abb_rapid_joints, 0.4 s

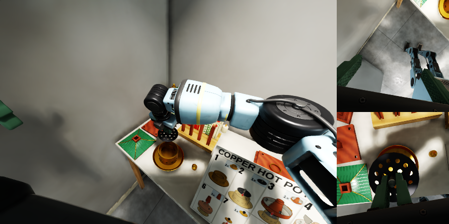R joints 112 -7 -96 74 82 -88 104, 498 91 223, 25 -10 -96, -39 -92 -1, 12. L joints 43 114 12 123 132 -108 37, 240 399 466, 0 0 -100, 0 -100 0, 110. Torso joints 478. Base. Camera 148 17 612, 77 16 -62, 20 -98 0
T_ROB_R: MoveAbsJ [112.0,-6.7,-96.3,73.6,81.6,-88.3,103.7], vmax, fine, tool0;
T_ROB_R: g_MoveTo 12.3;
T_ROB_L: MoveAbsJ [43.3,114.5,12.0,123.0,132.3,-107.7,36.6], vmax, fine, tool0;
T_ROB_L: g_MoveTo 110.0;
Set_torso [478.1];
Set_base [0.0,0.0,0.0];

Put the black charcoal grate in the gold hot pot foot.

T_ROB_R: MoveAbsJ [104.8,-7.9,-101.9,72.1,76.2,-81.9,105.7], vmax, fine, tool0;
T_ROB_R: g_MoveTo 0.4;
T_ROB_L: MoveAbsJ [43.4,114.4,11.9,123.0,132.3,-107.8,36.6], vmax, fine, tool0;
Set_base [0.0,0.1,0.0];
